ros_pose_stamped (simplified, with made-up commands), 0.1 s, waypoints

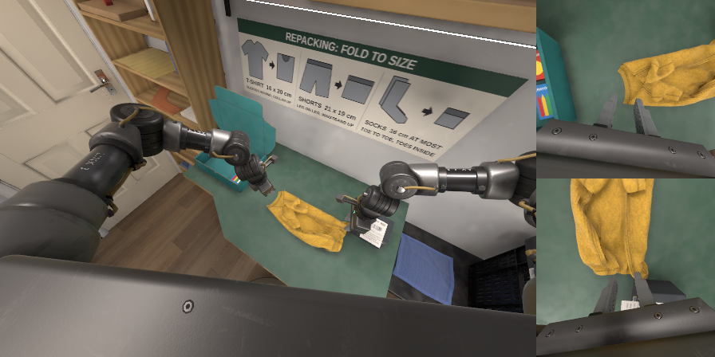R 408 -271 112, 6 6 -100, 98 -20 4, 30. L 518 43 140, 24 -28 -93, -80 -60 -3, 30. Base. Head 6 54. Camera 123 7 769, 58 6 -81, 10 -99 0
right_pose: {position: {x: 0.4084, y: -0.2710, z: 0.1116}, orientation: {x: -0.774, y: -0.632, z: -0.040, w: 0.004}}
right_gripper: {position: 0.0297}
left_pose: {position: {x: 0.5184, y: 0.0432, z: 0.1402}, orientation: {x: 0.876, y: -0.443, z: 0.177, w: 0.073}}
left_gripper: {position: 0.0296}
base: {forward: 0.0000, left: 0.0000, turn_left: 0.000}
head: {pan: 0.101, tilt: 0.951}

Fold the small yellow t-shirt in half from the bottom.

right_pose: {position: {x: 0.3974, y: -0.2874, z: 0.1110}, orientation: {x: -0.781, y: -0.623, z: -0.039, w: 0.004}}
left_pose: {position: {x: 0.5200, y: 0.0235, z: 0.1397}, orientation: {x: 0.867, y: -0.460, z: 0.175, w: 0.076}}
base: {forward: 0.0000, left: 0.0000, turn_left: 0.026}
head: {pan: 0.102, tilt: 0.950}
